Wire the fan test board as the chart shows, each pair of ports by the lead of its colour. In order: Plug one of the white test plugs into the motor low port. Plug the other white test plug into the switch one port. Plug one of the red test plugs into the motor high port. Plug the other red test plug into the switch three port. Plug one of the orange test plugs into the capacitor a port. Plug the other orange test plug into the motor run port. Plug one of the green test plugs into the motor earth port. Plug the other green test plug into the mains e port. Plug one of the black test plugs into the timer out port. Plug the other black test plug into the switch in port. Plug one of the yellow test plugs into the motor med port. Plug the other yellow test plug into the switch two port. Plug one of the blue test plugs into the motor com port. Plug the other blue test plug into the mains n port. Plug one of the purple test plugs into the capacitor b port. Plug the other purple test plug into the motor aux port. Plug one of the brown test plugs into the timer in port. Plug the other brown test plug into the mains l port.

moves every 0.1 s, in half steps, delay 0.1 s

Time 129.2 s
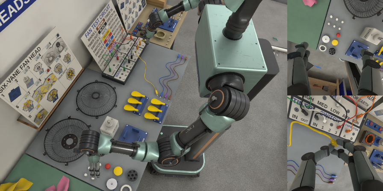C560 R510776523475595519504481598000t500490643i512510647m488494640e595683519 L457750309500600500505500600126t500575645i512426647m488426647e533716308

R380512490460542565500
R389540492470534553500
R395566493480524536500
R421588490490512519500t500524486i500467480
R453594491
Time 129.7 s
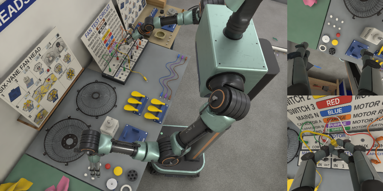C560 R479782521437577507535520592000t500490643i512510647m488494640e588708502 L457750310500600500505500600126t500575645i512426647m488426647e533716308

R482582494
R497560497
R504530499
R502510500t500520490i500470483m500492496
Rt500514494i500474486m500496498
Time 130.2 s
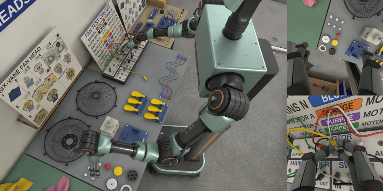C560 R472800520434575507535522591000t500490643i512510647m488493640e576718490 L457750309500600500505500600126t500575645i512426647m488426647e533716308

Rt500512495i500483493m500501501
Rt500511495i500484493
Rt500512495
hold
hold
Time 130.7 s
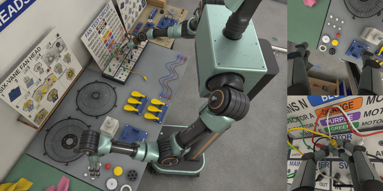C560 R472800520435575507536522591000t500489644i512510648m488496642e576718490 L457750309500600500505500600126t500575645i512426647m488426647e533716308

R505500503499500502500
R506502507499500504500
R505504505499500504500
R504504501
R501504498
